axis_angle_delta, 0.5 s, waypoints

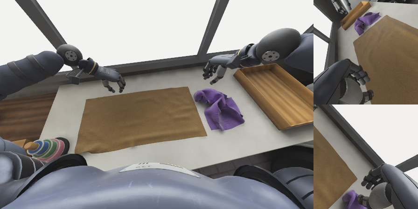R 479 -213 195, -1 0 -100, 87 50 -1, 20, tips 15 29 125, 21 64 125, 4 64 125, -13 65 122, -27 67 110. L 457 232 111, 0 1 -100, -22 97 1, 20, tips 15 -29 124, 21 -64 125, 4 -64 125, -13 -65 122, -28 -67 109. Base. Head 3 58. Camera 119 4 534, 53 3 -85, 6 -100 0

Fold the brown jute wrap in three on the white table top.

right position: -0.4 0.8 -0.2; rotation: 0.00 -0.01 1.00 1.5; gripper: 3.5; thumb: 0.0 -1.1 0.0; index: 0.0 1.1 0.0; middle: 0.0 1.1 0.1; ring: 0.0 1.1 0.0; little: 0.0 1.1 0.0
left position: 0.0 -0.2 -0.2; rotation: -0.37 -0.24 0.90 0.2; gripper: 3.4; thumb: 0.0 1.1 0.0; index: 0.0 -1.1 0.0; middle: 0.0 -1.1 0.0; ring: 0.0 -1.1 0.0; little: 0.0 -1.1 0.0
base: 0.0 0.0 0.0
